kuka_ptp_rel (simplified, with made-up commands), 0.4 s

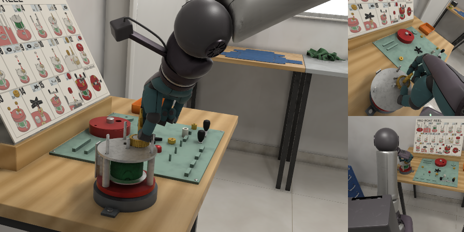R joints 17 23 25 95 -55 65 125, 575 -90 100, 26 1 -97, 2 -100 0, 15, tips 17 25 106, 17 69 107, 6 43 74, -10 41 65, -21 39 59. Torso joints 520. Base. Camera 588 554 339, -10 -95 -29, -99 8 8

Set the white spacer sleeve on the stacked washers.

PTP_REL {A1 6.34, A2 -8.18, A3 0.53, A4 -2.28, A5 6.91, A6 -2.26, A7 -17.74}
GRIP(13.9)
SET_thumb({thumb_x -0.1, thumb_y -1.5, thumb_z 0.8})
SET_index({index_x 0.1, index_y 1.3, index_z 1.3})
SET_middle({middle_x 0.0, middle_y 0.3, middle_z 1.5})
SET_ring({ring_x 0.1, ring_y 0.0, ring_z 1.2})
SET_little({little_x -0.4, little_y 0.0, little_z 1.2})
